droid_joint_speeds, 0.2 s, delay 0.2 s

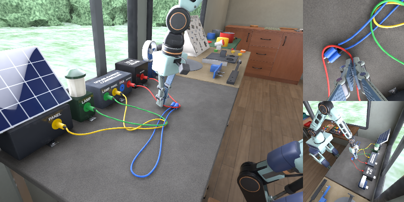R joints -10 40 -1 113 -13 19 41, 515 51 27, 15 -7 -99, 34 94 -1, 3. Torso joints 333. Base. Camera 261 608 338, 42 -79 -46, -87 -48 3

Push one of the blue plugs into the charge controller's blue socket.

[0.13, -0.26, 0.08, 0.10, 0.01, 0.10, -0.13, 1.00, 0.000, 0.000, 0.000, 0.00]
